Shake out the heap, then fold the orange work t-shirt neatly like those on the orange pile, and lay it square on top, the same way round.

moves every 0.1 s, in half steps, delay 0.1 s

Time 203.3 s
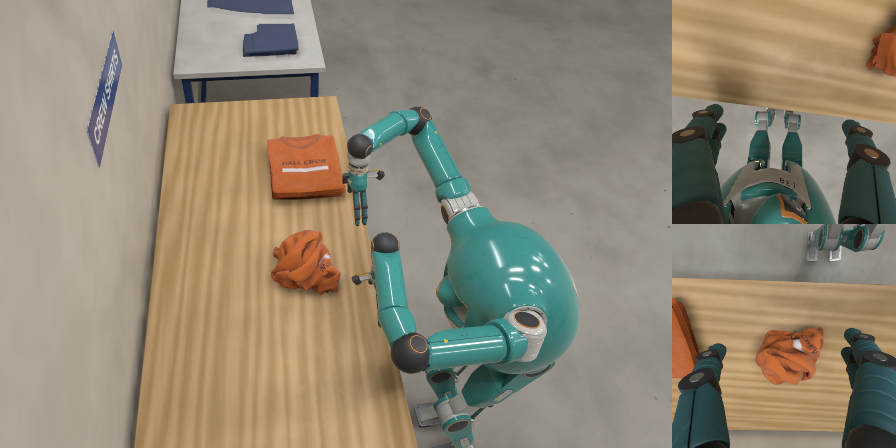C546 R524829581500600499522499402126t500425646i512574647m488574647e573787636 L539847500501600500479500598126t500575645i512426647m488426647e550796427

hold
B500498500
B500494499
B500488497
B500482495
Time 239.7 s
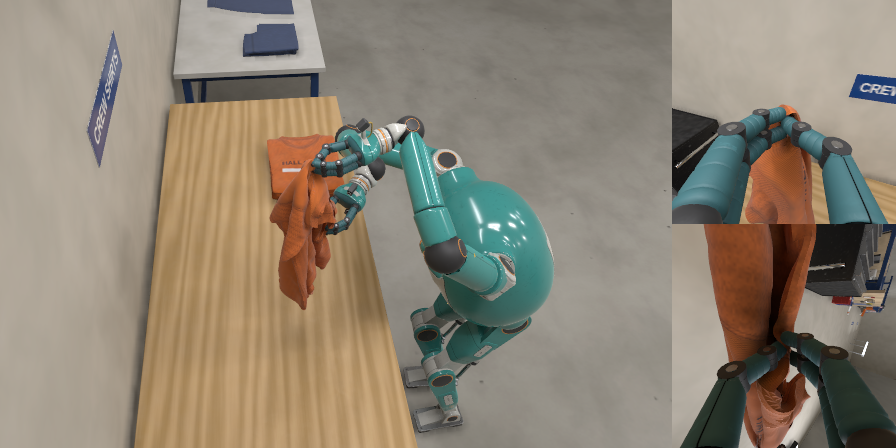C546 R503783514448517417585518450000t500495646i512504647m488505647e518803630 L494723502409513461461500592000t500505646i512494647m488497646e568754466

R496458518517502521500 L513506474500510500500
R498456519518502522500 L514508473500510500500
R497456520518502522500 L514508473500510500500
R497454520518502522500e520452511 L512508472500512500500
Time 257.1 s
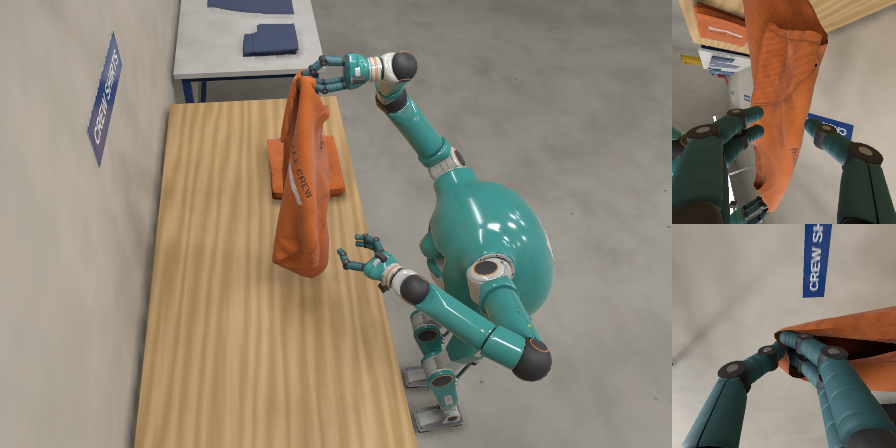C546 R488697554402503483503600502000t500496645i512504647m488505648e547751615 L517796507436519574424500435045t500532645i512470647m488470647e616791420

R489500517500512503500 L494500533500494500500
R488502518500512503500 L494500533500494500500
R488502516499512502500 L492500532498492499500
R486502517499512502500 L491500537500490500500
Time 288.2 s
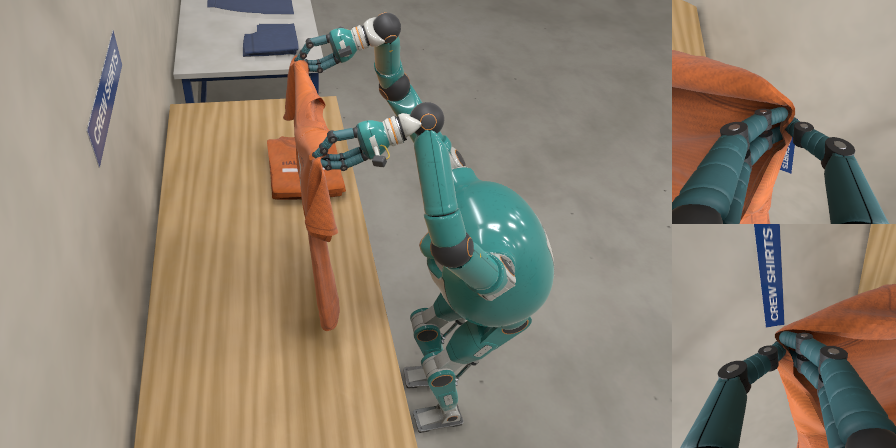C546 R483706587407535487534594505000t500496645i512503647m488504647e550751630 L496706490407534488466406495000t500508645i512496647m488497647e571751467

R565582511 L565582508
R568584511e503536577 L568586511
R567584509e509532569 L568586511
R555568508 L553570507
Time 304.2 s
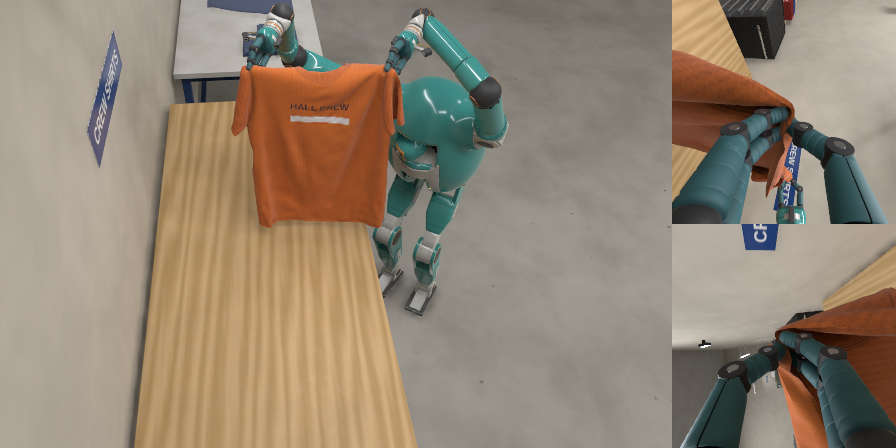C546 R444734623467523409508597522000t500496645i512503647m488504647e469781719 L541734624451524416488403479000t500507645i512496647m488497647e616748621

R464506494498496503500 L461504536497500500500
R468504495497496500500 L464504533
R472502496497496500500 L469504529499500502500
R478502495 L473502525499500502500
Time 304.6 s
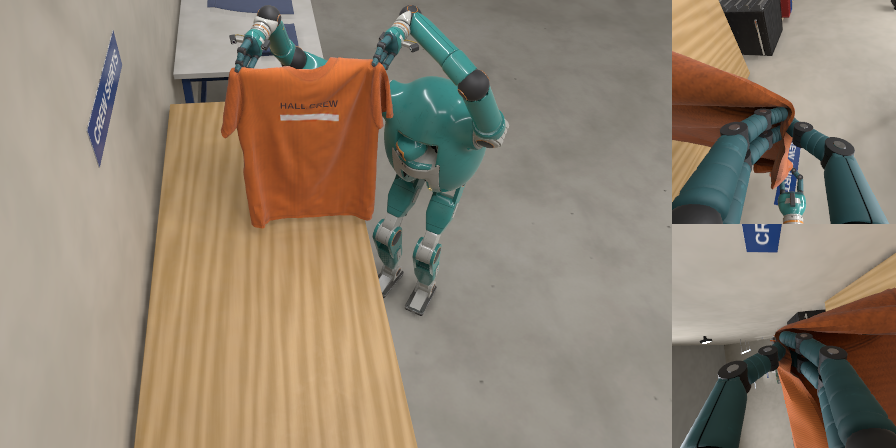C546 R435735622471521407507598520000t500496645i512503647m488504647e469783717 L532735633451522415489402481000t500507645i512496647m488497647e607747630

R487502497499498502500 L485502516
L496500505499500502500
hold
hold
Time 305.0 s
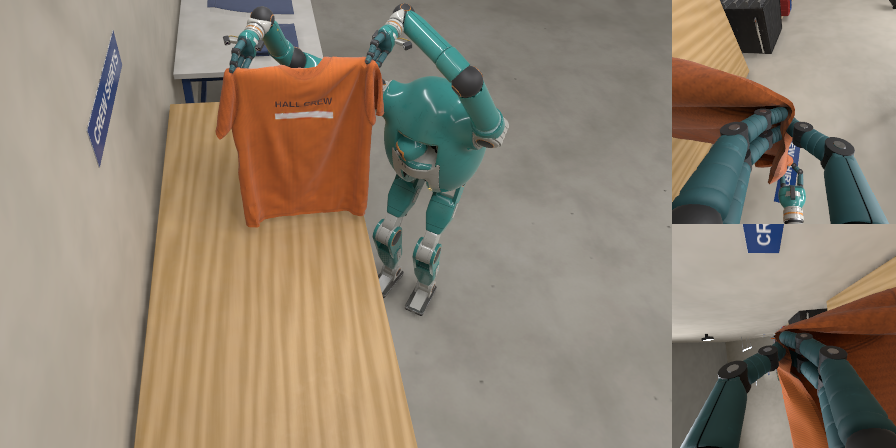C546 R433735621472520406506598520000t500496645i512503647m488504647e469783716 L529735635451521415490402482000t500507645i512496647m488497647e605747632

hold
hold
hold
hold
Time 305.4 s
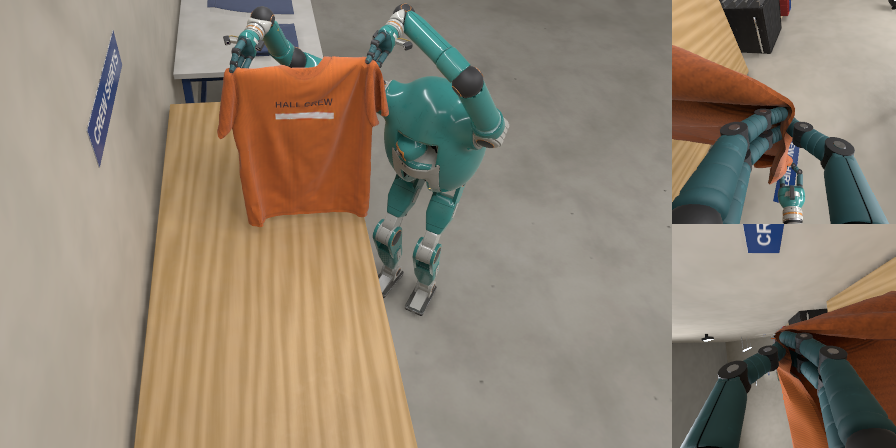C546 R433735621472520406506598520000t500496645i512503647m488504647e469783717 L530735635451521415490402482000t500507645i512496647m488497647e605747632

hold
hold
hold
hold
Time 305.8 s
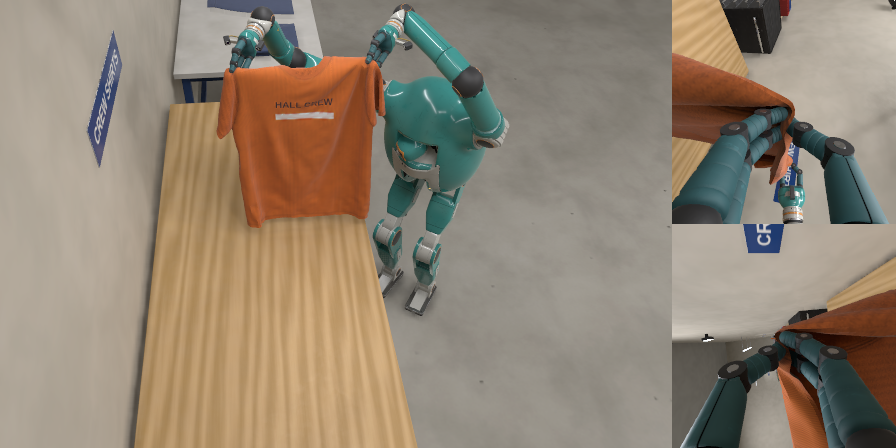C546 R433735621472520406506598520000t500496645i512503647m488504647e469783717 L530735635451521415490402482000t500507645i512496647m488497647e605747632

hold
hold
hold
hold
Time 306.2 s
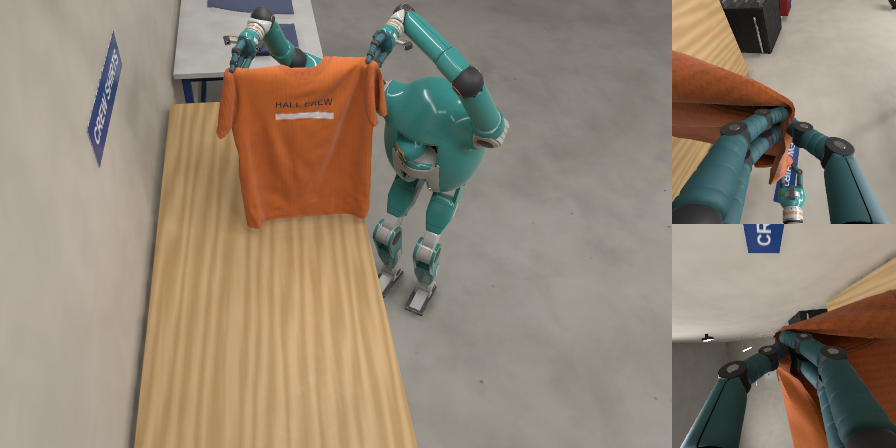C546 R433735621472520406506598520000t500496645i512503647m488504647e469783717 L530735635451521415490402482000t500507645i512496647m488497647e605747632

hold
hold
hold
hold
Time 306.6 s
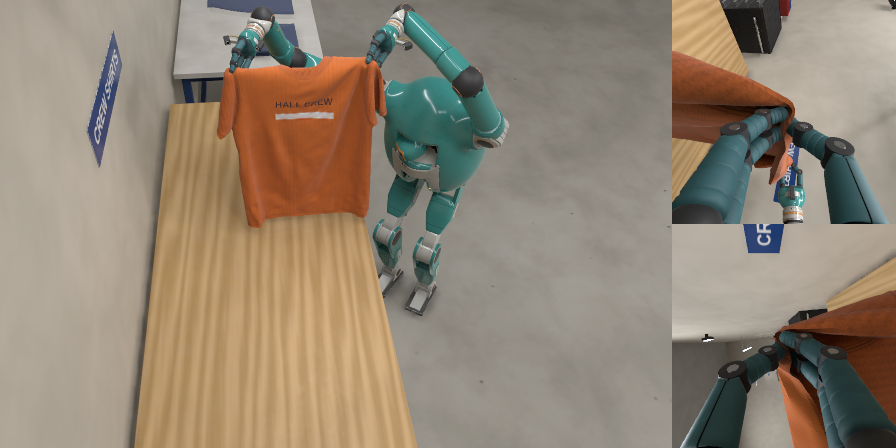C546 R433735621472520406506598520000t500496645i512503647m488504647e469783717 L530735635451521415490402482000t500507645i512496647m488497647e605747632

hold
hold
hold
hold
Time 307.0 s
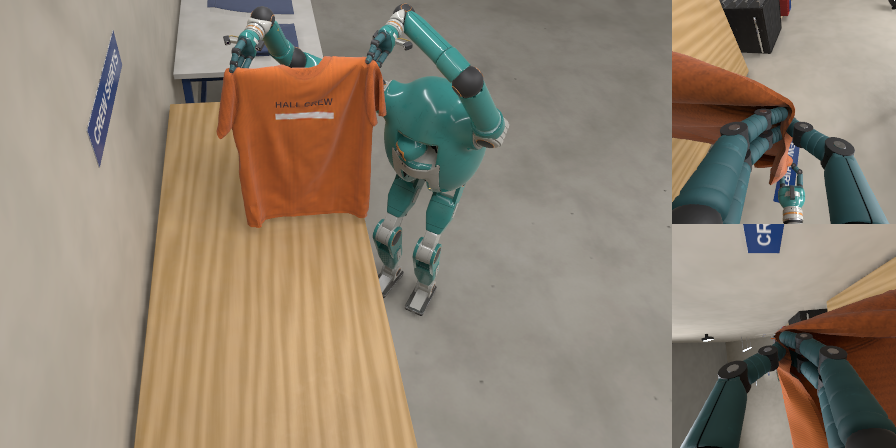C546 R433735621472520406506598520000t500496645i512503647m488504647e469783717 L530735635451521415490402482000t500507645i512496647m488497647e605747632

hold
hold
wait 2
R504516482504498501500 L502516484504496498500
R506532467510498503500e502500488 L505532468508492496500
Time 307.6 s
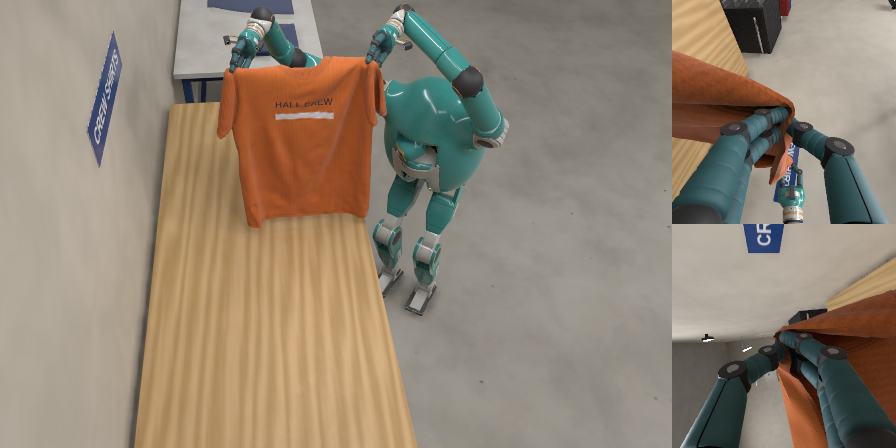C546 R433736620472521406505598521000t500496645i512503647m488504647e469783716 L530736634452522415489402481000t500507645i512496647m488497647e605747631

R505540458512498504500 L505538458512492494500e506508477
R507538459509498505500 L505538458512492494500e509506479
R508540461512498504500 L505538461511490496500e507508478
R507538462512496504500 L505538461511490496500e506510477
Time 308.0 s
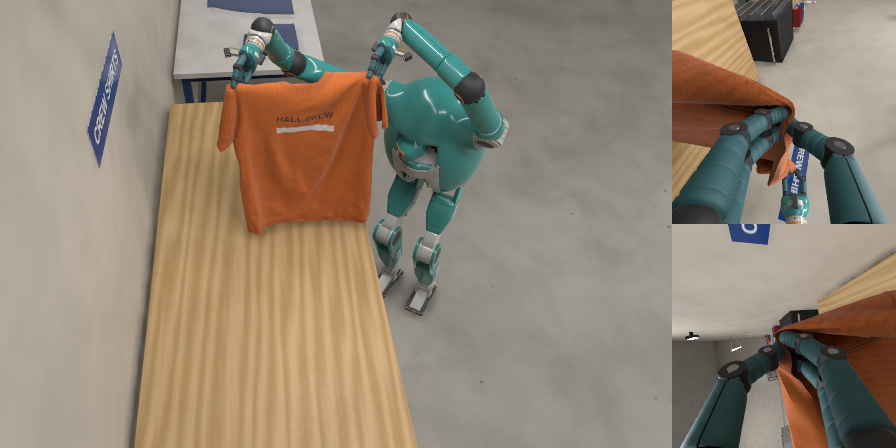C546 R434745611473528408502596529000t500496645i512503647m488504647e469784712 L531745625459531414487405472000t500507645i512496647m488497647e606749626

R507538462510496503500 L507536459511492496500e506510477
R507540459510498503500 L507538459512492494500e504512475
R505538461511498506500 L505538461512492494500e503512477
R505538461511498506500 L505536461511492496500e503514477
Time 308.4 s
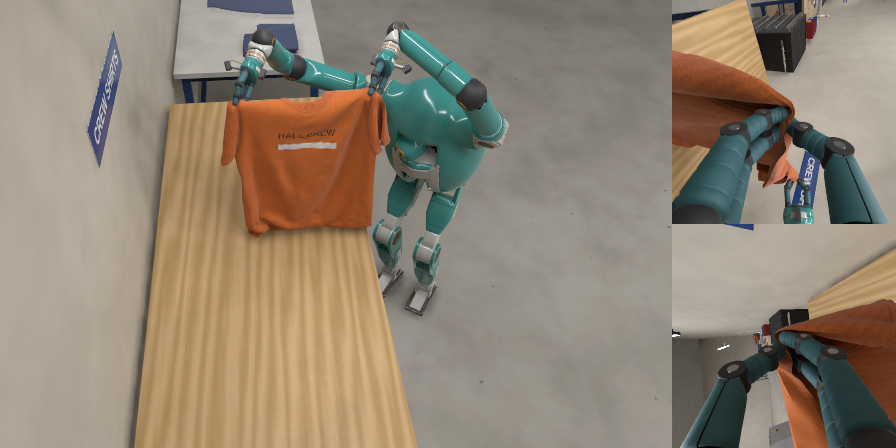C546 R436752604474534410499593536000t500496645i512503647m488504647e469784708 L532752618465538415486408464000t500507645i512496647m488497647e607751622

R505540461512498504500 L505538461511490496500e503516477
R507538462510498503500 L505538461511490496500e502514478
R507536462510498503500 L505536461511492496500e509508482
R505538461512496504500 L505538461512492494500e514504486
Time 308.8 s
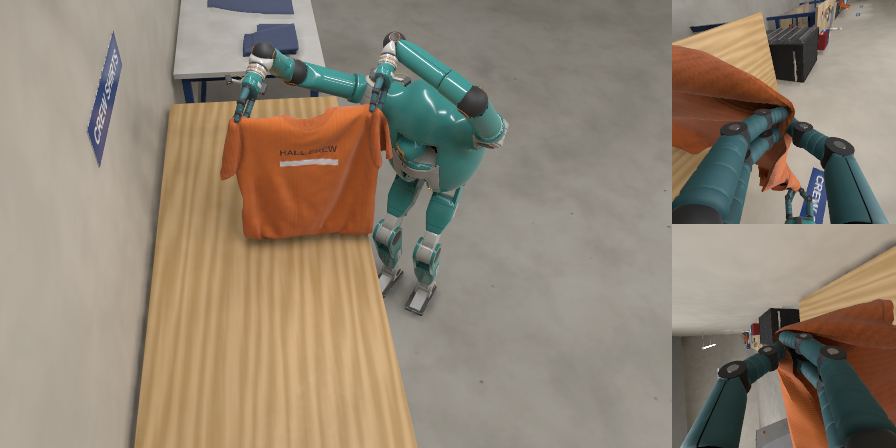C546 R437761596474540412496590543000t500496645i512503647m488504647e470785702 L533761609472546416486411456000t500507645i512496647m488497647e608754617

R507542462512494507500 L504540462515492497500e508508483
R506544467512494507500 L504542462518490496500e508508483
R503548467512494507500 L503546464521490496500e508506486
R505548465512494507500 L503546467522490497500e506512482
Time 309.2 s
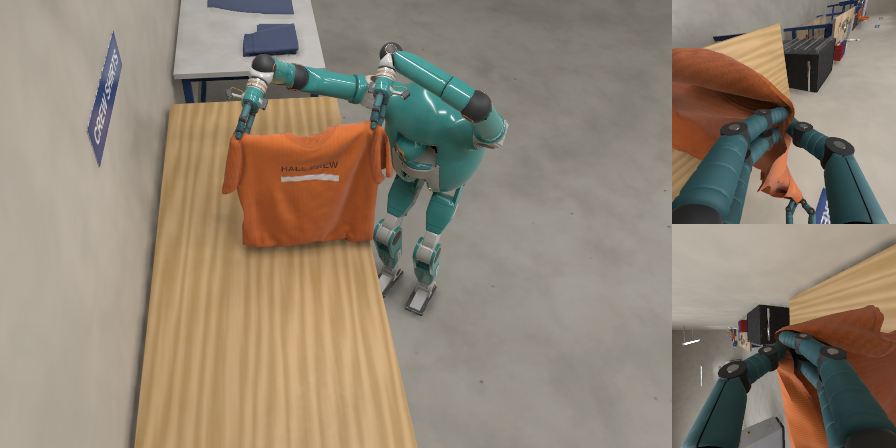C546 R438770588475547415490586551000t500496645i512503647m488504647e471787695 L534770601479557420486418445000t500507645i512496647m488497647e610756613

R506546467512494507500 L505546465522490497500
R506546467512494507500 L506546464521490496500
R505546465512494507500 L506546464521492496500e506512482
R505546465514494508500 L506546464521492496500e508508486
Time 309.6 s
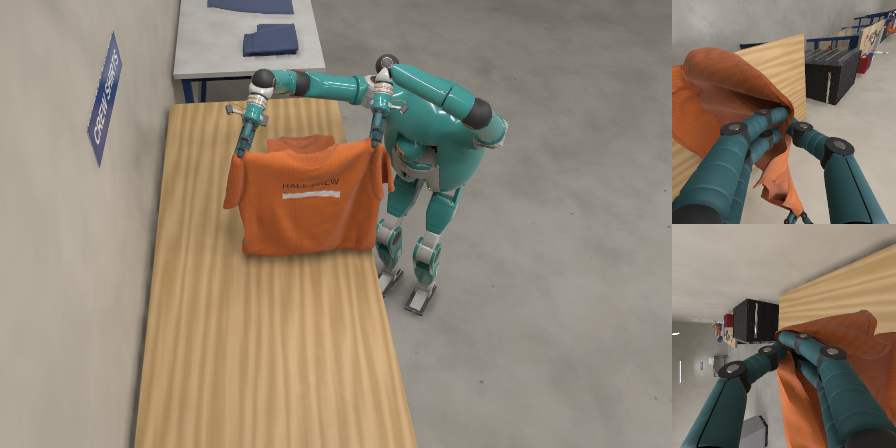C546 R439781580476553419483580558000t500496645i512503647m488504647e473789689 L535780594486569429489428431000t500507645i512496647m488498647e610759609

R506546467514494508500 L505544465520490498500e504516482
R506548467512494507500 L504546462520490498500e497524478
R505546465513494506500 L504546462522490497500
R505546465513494506500 L505546465522490497500e500518484
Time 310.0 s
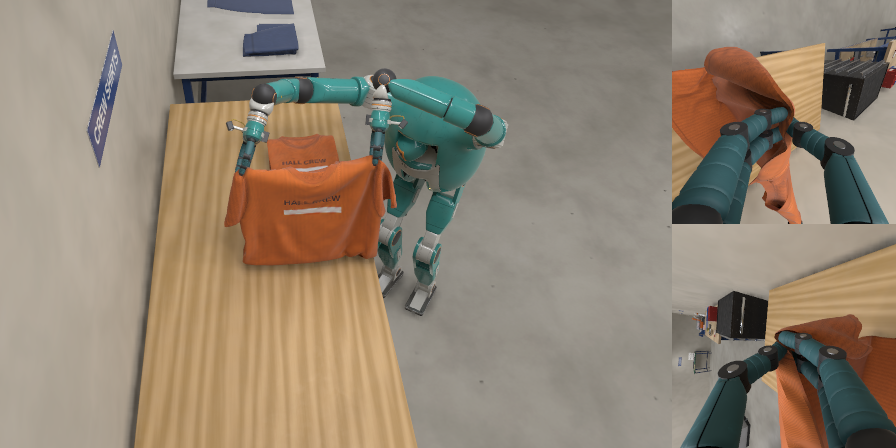C546 R440791573477560423477573564000t500496645i512503647m488504647e476790681 L536791586493580440493440421000t500507645i512496647m488498647e611763605

R507544465512494507500 L505546465521490496500e500512490
R506542469511494509500 L505542468518492496500e497516488
R505526481508496506500 L503526480511496499500e500512490
hold
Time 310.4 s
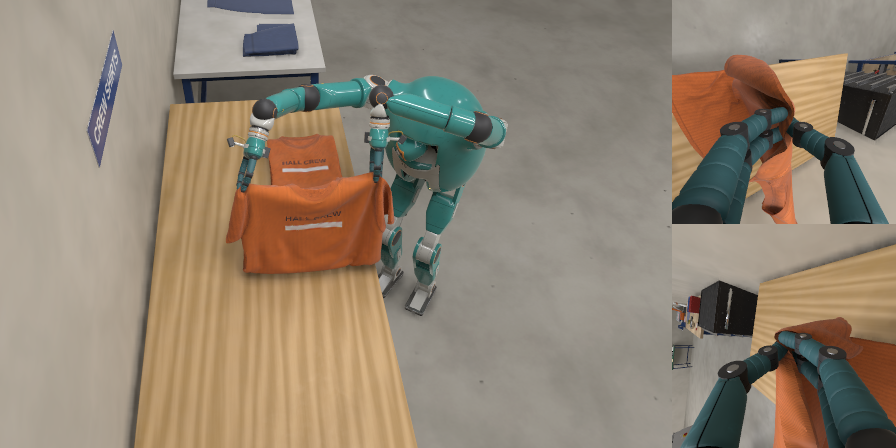C546 R441801565477566428470565569000t500496645i512502647m488504647e483792670 L537801579499588453497453412000t500507645i512496647m488498647e611767601

L500498500
L500498503500500500500
hold
hold
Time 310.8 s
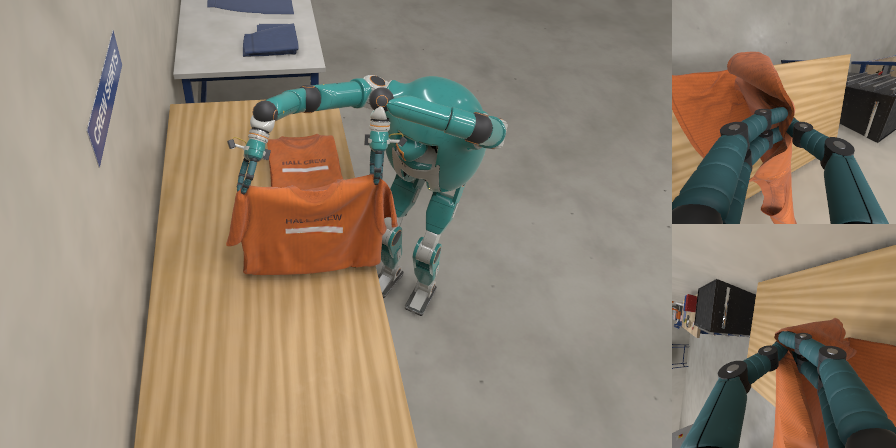C546 R441801566477566428470565569000t500496645i512502647m488504647e483792670 L538801579499588453497453412000t500507645i512496647m488498647e611767601

R499500502 L499500502
L499500504 B501501500
R499500504 L498498506 B502502500
R499500504 L499500504 B503502500
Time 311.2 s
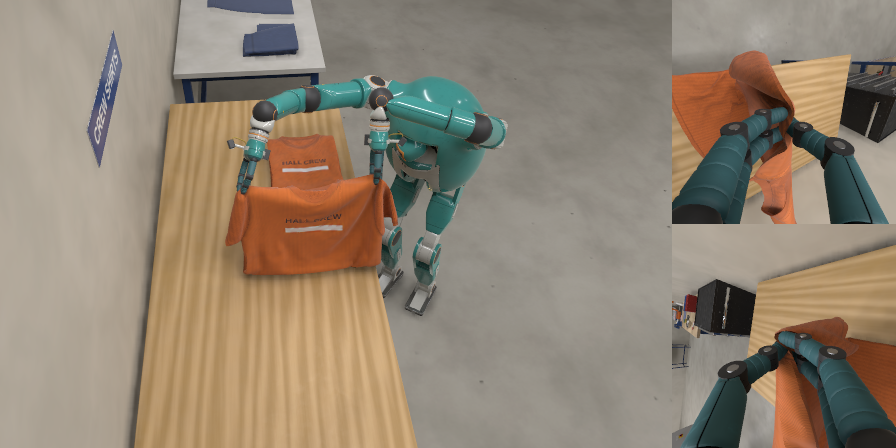C546 R441801566477566428470565569000t500496645i512502647m488504647e483792670 L537801579499588453497453412000t500507645i512496647m488498647e611767601

R499500507 L499500507 B503502500
R498500512 L500500510 B504503500
R497500513 L499498514 B504503500
R500500510 L500500513 B505504500
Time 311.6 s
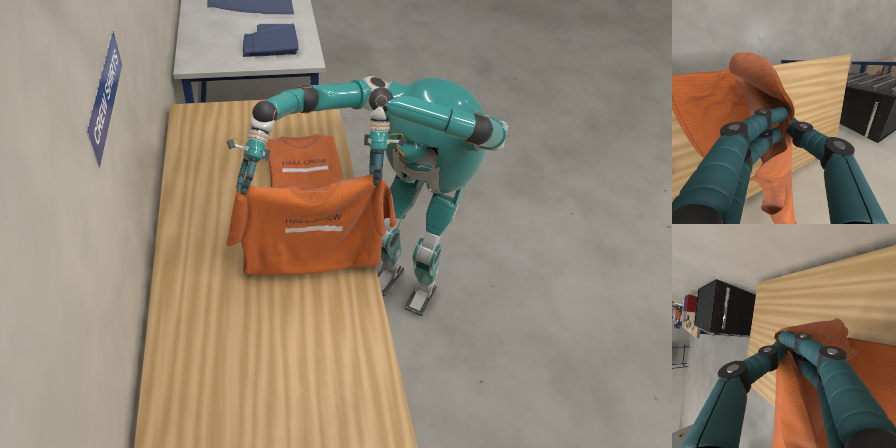C546 R441801566477566428470565570000t500496645i512502647m488504647e481792671 L537801579499588453497453412000t500507645i512496647m488498647e611767600

R500500513 L499500514 B506504500
R498500516 L499500514 B507505500
R496500518 L498500516 B507505500
R498500519 L498500519 B507506500
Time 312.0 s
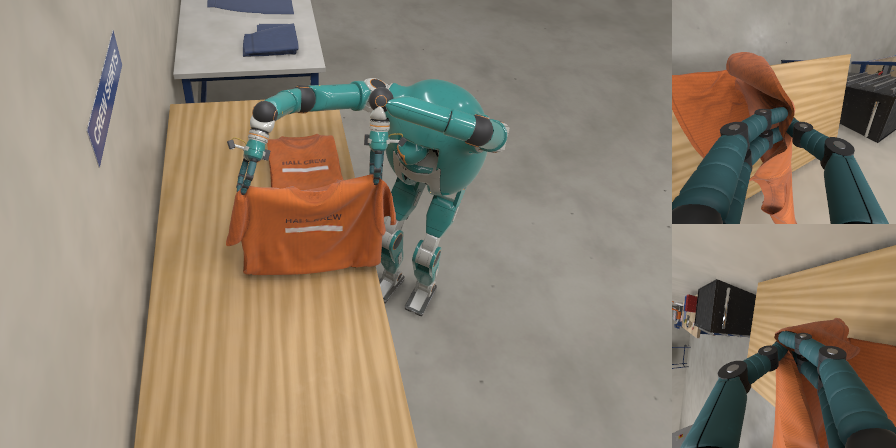C546 R441801566477566428470565569000t500496645i512502647m488504647e478793672 L537801579499588453497453412000t500507645i512496647m488498647e610766597

R499500520 L498500522 B508506500
R498500522 L498500522 B508507500
R497500520 L497500520 B509507500
R497500523 L497500523 B510507500
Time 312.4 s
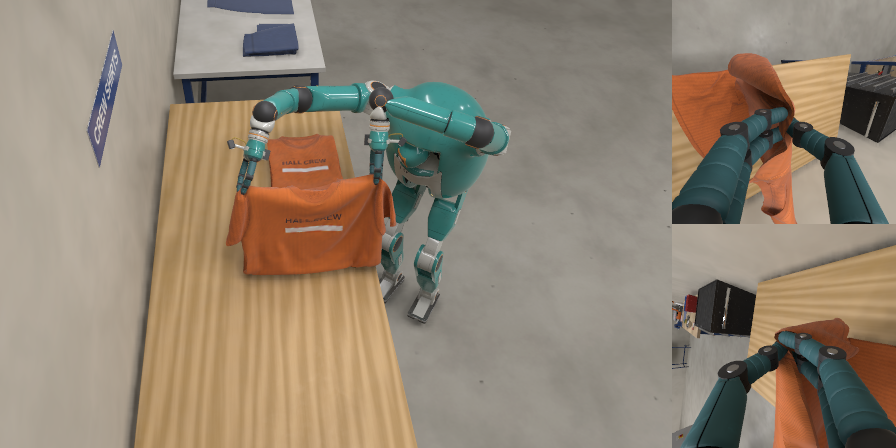C546 R441801566477566428470565569000t500496645i512502647m488504647e476794672 L537801579499588453497453412000t500507645i512496647m488498647e610766594

R497500526 L497500526 B510507500
R497502526 L496500528 B510508499
R497500526 L496500528 B511509499
R498498529 L499498527 B512509500
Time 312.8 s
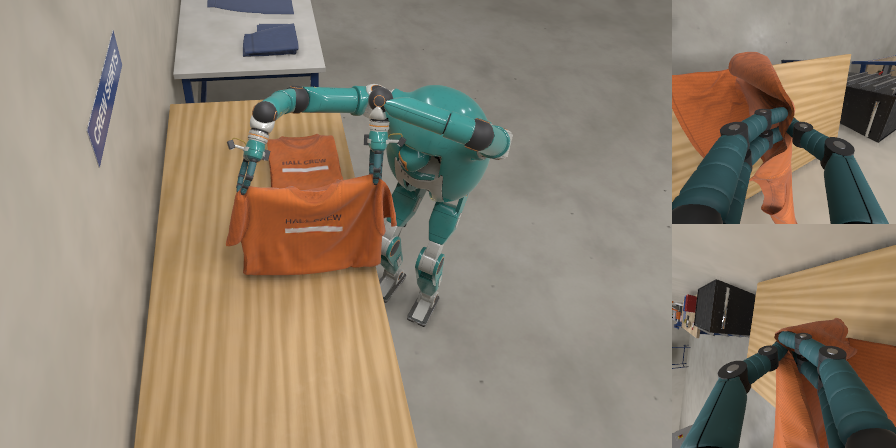C546 R441801566477566428470565570000t500496645i512502647m488504647e473794673 L537801580499588453497453412000t500507645i512496647m488498647e609765590

R497500526 L497500526 B512509500
R496500528 L495500529 B512509500
R495500532 L497500533 B512509500
R497500533 L497500533 B512509500
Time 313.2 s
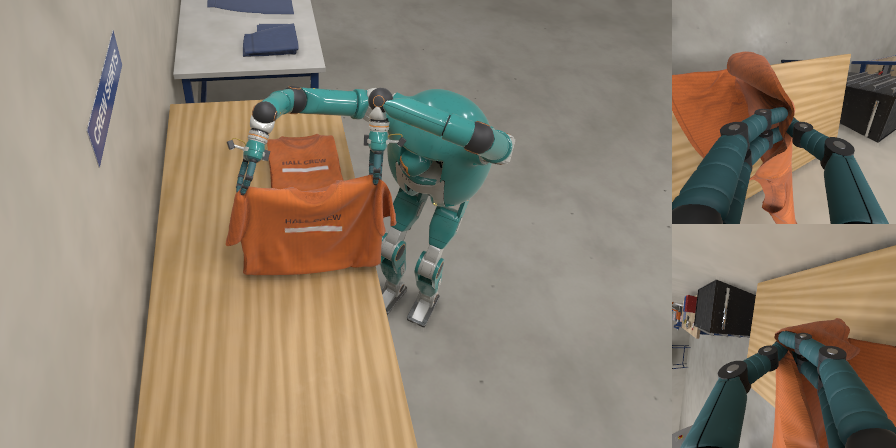C546 R441801565477566428470565570000t500496645i512502647m488504647e471795673 L537801579499588453497453412000t500507645i512496647m488498647e608764586

R498500532 L498500532 B513510500
R497500533 L497500533 B513510500
R497500533 L497500533 B514510500
R497500533 L495500535 B514511500
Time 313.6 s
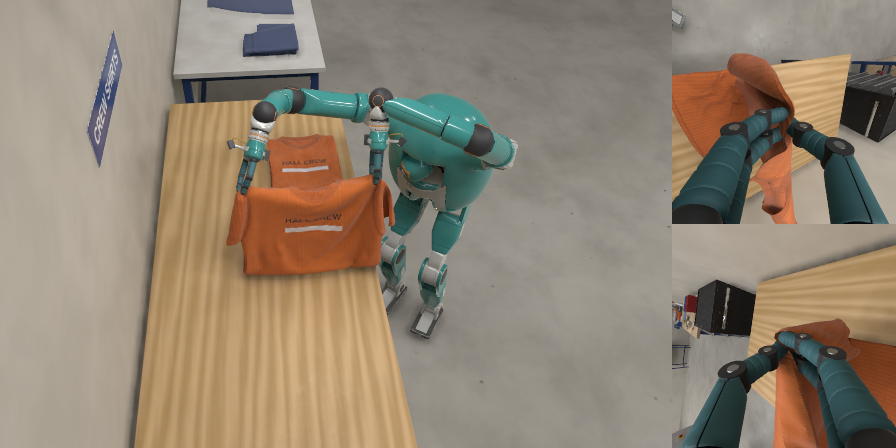C546 R441801566477566428470565570000t500496645i512502647m488504647e469795674 L537801579499588453497453412000t500507645i512496647m488498647e607762580

R495500535 L495498535 B514511500
R497500533 L498500532 B514510500
R497500533 L497500533 B514510500
R495500535500498497500 L494500536 B514511499
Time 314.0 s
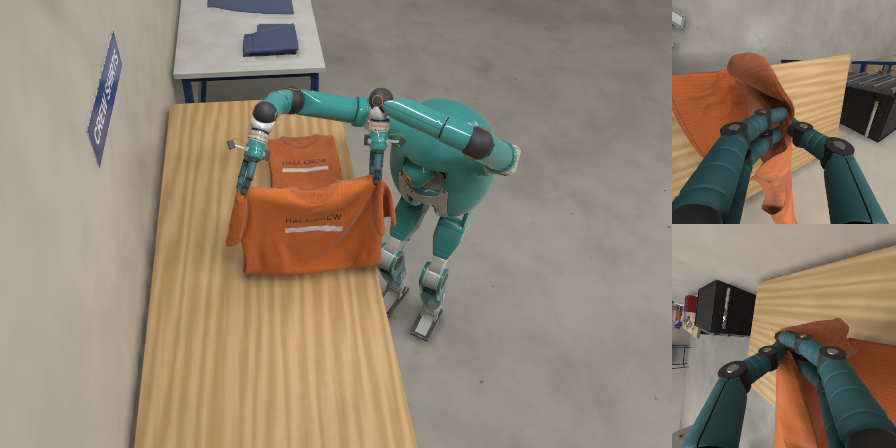C546 R441801565476566428470565569000t500496645i512502647m488504647e468796673 L537801579499588453497453412000t500507645i512496647m488498647e605762577

R495500535 L495500535 B514511499
R498498534500500500500 L498500534 B514511500
R497500533 L495500535 B514511500
R495500535 L495500535 B514510500
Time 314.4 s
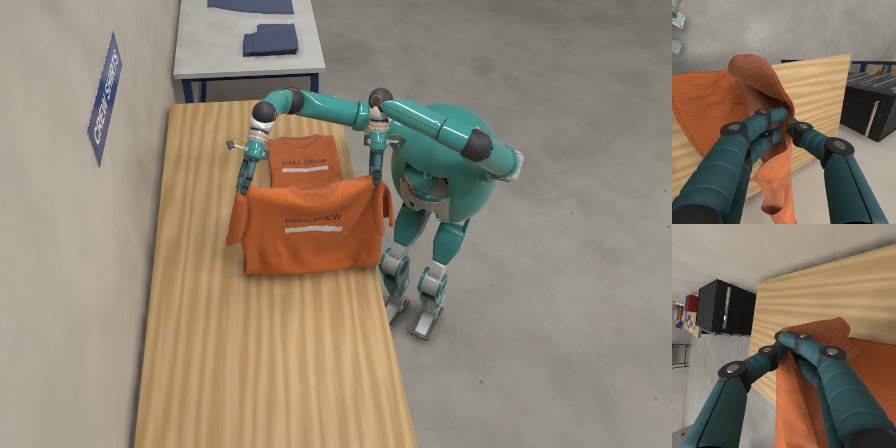C546 R441801565477565428470566569000t500496645i512502647m488504647e468796673 L537801579499588453497453412000t500507645i512496647m488498647e604761572

R495500535 L495500535 B514510500
R495500535 L495500535 B513510500
R497500533 L497500533 B513511500
R497498533 L498498532 B513510500
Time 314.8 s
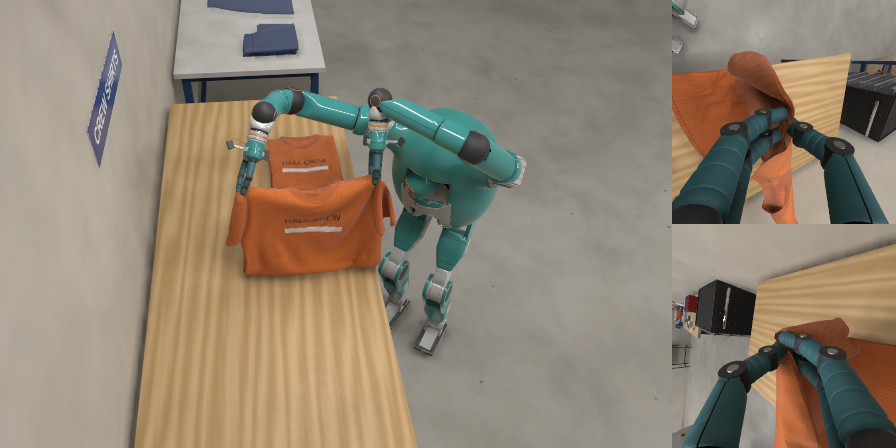C546 R441801566477566428470566569000t500496645i512502647m488504647e469796673 L537801579499588453497453412000t500507645i512496647m488498647e601759568

R498500532 L497500533 B513510500
R495502532 L495500532 B513510500
R495500532 L497500533 B513510500
R496498530 L499500530 B512509500
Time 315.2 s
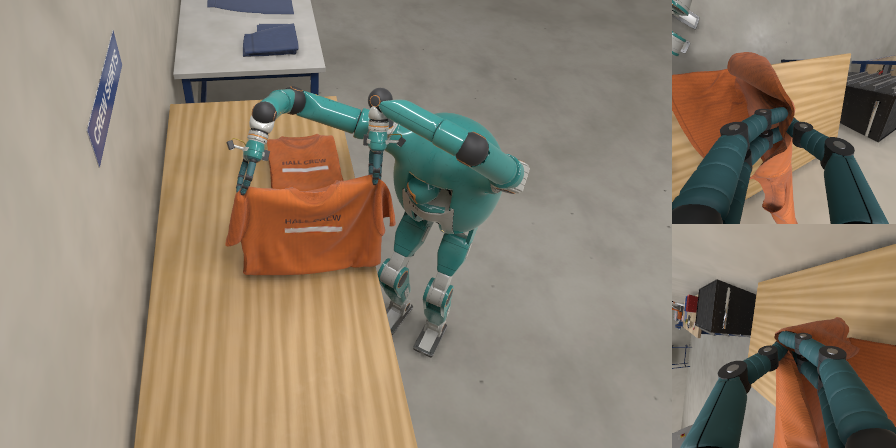C546 R441801565477566428470566569000t500496645i512502647m488504647e471795673 L537801579499588453497453412000t500507645i512496647m488498647e599759565

R498500529 L498500529 B512509500
R498500529 L495500529 B512509500
R496500528 L496500528 B511508499
R497500526 L497500526 B510508499
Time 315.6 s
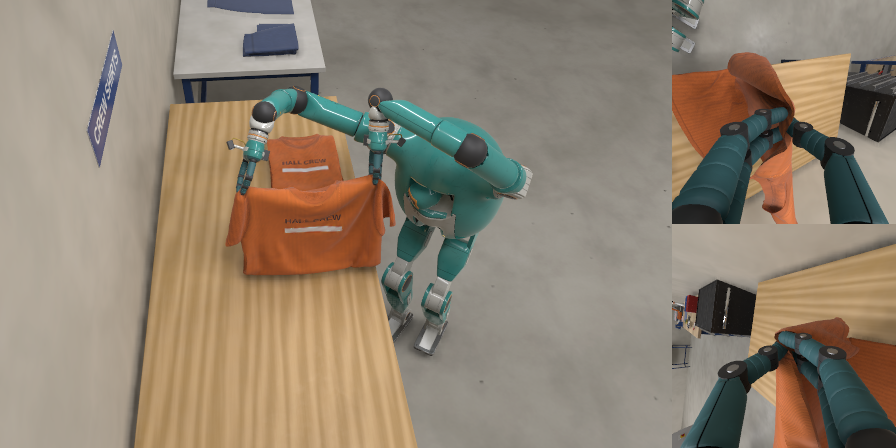C546 R441801565477566428470565569000t500496645i512502647m488504647e472795673 L537801579499588453497453412000t500507645i512496647m488498647e598758563

R499498527 L499500527 B510508500
R499498524 L497498526 B510508500
R498500522 L498500522 B510507500
R495502522 L497500520 B509506500
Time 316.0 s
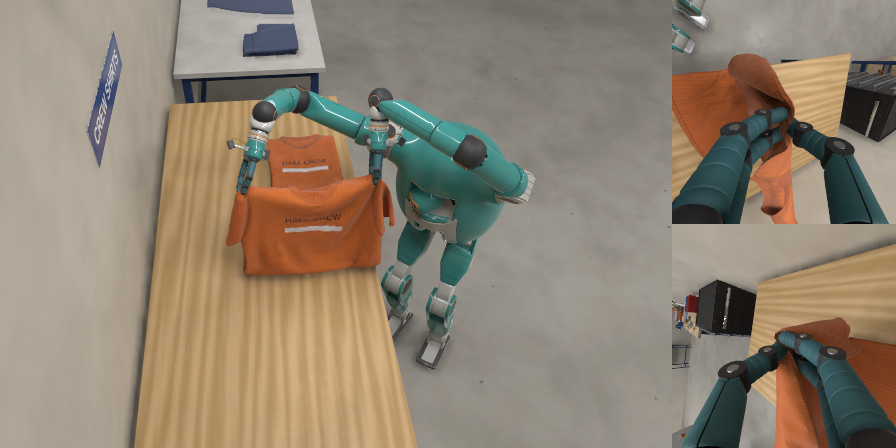C546 R441801565477566428470565569000t500496645i512502647m488504647e474794672 L537801579499588453497453412000t500507645i512496647m488498647e597758562

R495500522 L497500520 B508506500
R498500522 L498500522 B508506500
R501498518500498500500 L501500518 B507506500
R499500514 L499500514 B506505500
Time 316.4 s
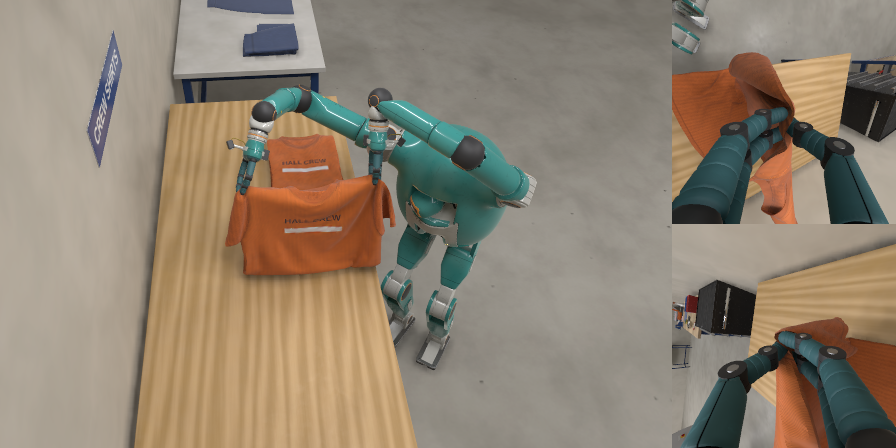C546 R441801566477566428470565569000t500496645i512502647m488504647e476793672 L537801579499588453497453412000t500507645i512496647m488498647e596758560

R497500513 L499500514 B506504500
R499500514 L498498516 B506504500
R498500512 L497500513 B505504500
R500500510 L498500509 B504503500
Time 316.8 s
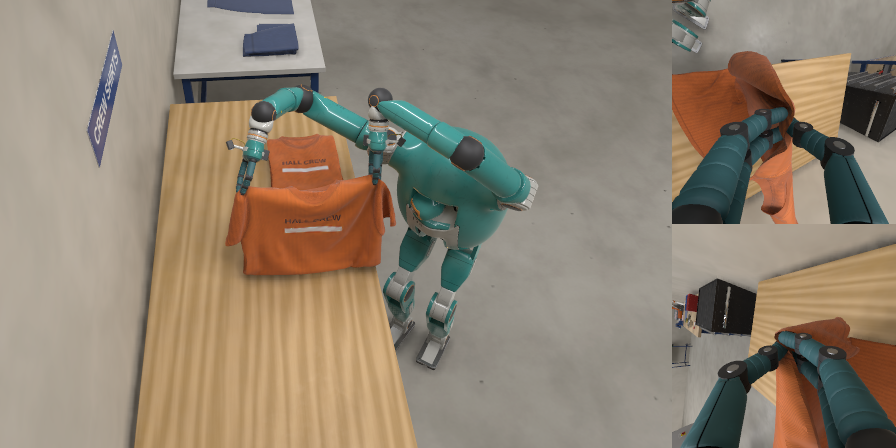C546 R440801565478566428470565569000t500496645i512502647m488504647e478793671 L537801579499588453497453412000t500507645i512496647m488498647e595757559

R500500510 L499500507 B503503500
R498500509 L499500507 B503502500
R499500504 L501500506 B502502500
R500500503 L500500503
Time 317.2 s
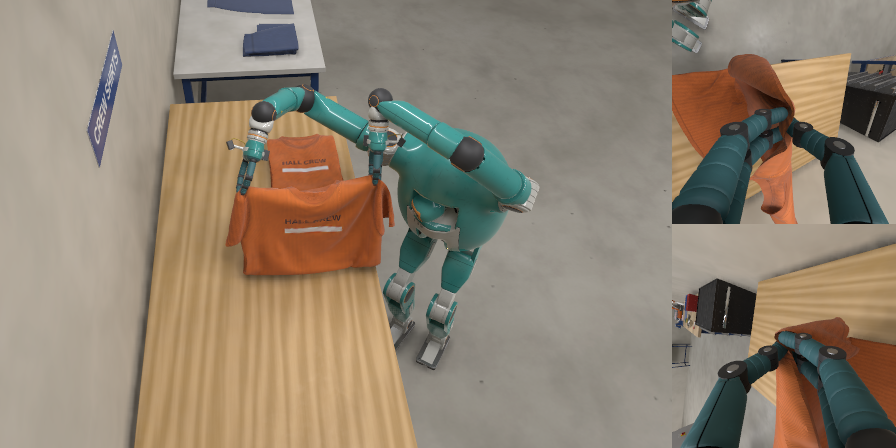C546 R440801565477566428470565569000t500496645i512502647m488504647e479792671 L537801579499588453497453412000t500507645i512496647m488498647e595757559

L500500503
R500498503
hold
hold
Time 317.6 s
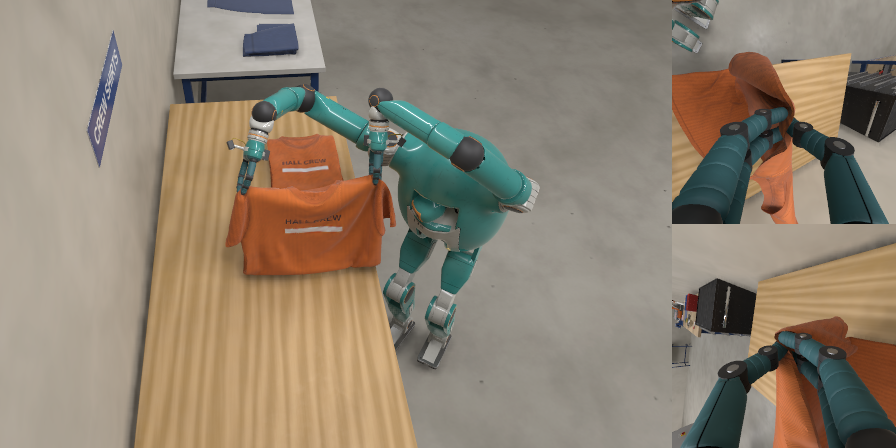C546 R441801565477566428470565569000t500496645i512502647m488504647e479792671 L537801579499588453497453412000t500507645i512496647m488498647e595757559

hold
hold
hold
hold
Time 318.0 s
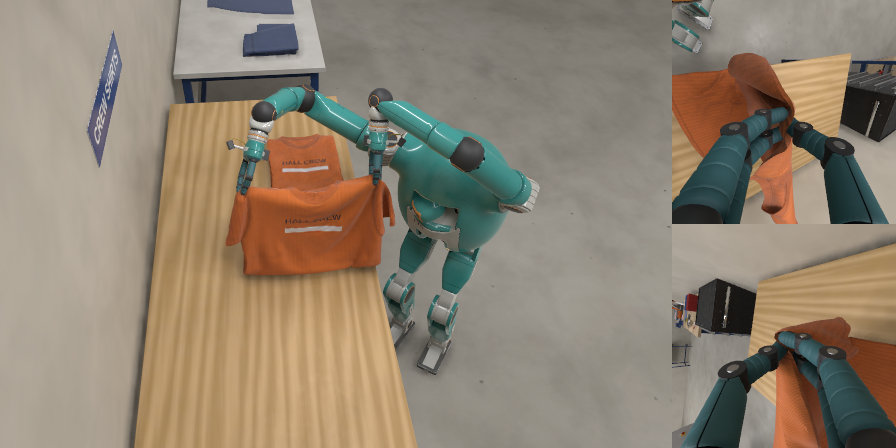C546 R441801565477566428470565569000t500496645i512502647m488504647e479792671 L537801579499588453497453412000t500507645i512496647m488498647e595757559

hold
hold
hold
hold
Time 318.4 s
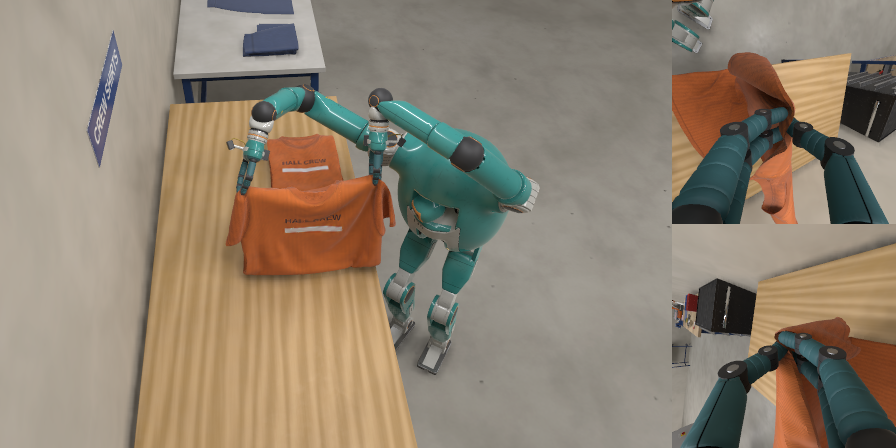C546 R441801565477566428470565569000t500496645i512502647m488504647e479792671 L537801579499588453497453412000t500507645i512496647m488498647e595757559

hold
hold
hold
hold
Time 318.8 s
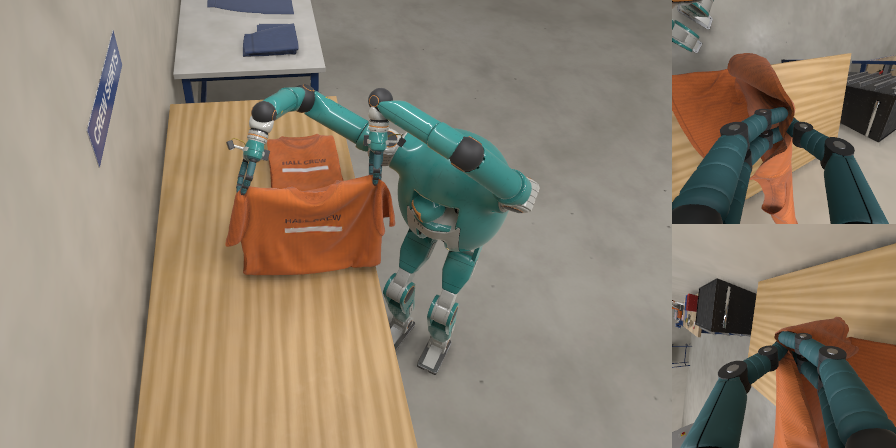C546 R441801565477566428470565569000t500496645i512502647m488504647e479792671 L537801579499588453497453412000t500507645i512496647m488498647e595757559

hold
R502516488509502502500 L502518488507498501500
R505534478518506504500 L505534478514496501500
R505542468522508505500 L504542470520496501500
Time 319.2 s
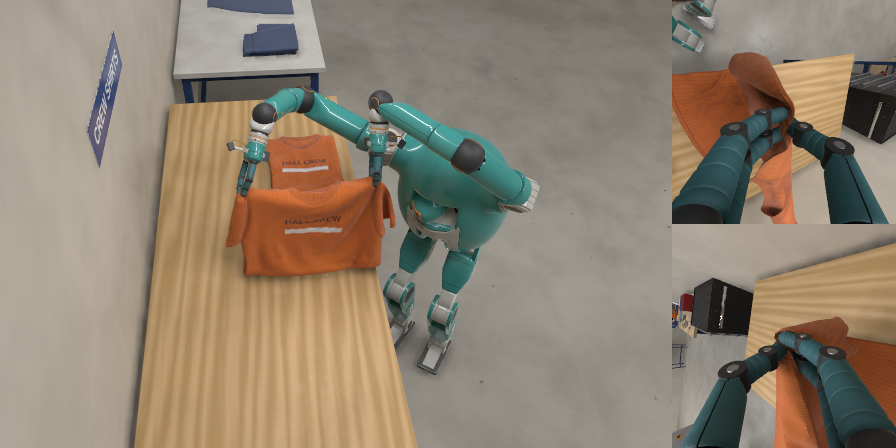C546 R441803564476568431470562572000t500496645i512502647m488504647e479792670 L537803578499590456498456410000t500507645i512496647m488498647e595758557

R505540471521508506500 L504540472520496501500
R505538474521508506500 L505540474519494502500
R505538474521508506500 L504540475519494502500
R505540471522508505500 L504542472519496502500
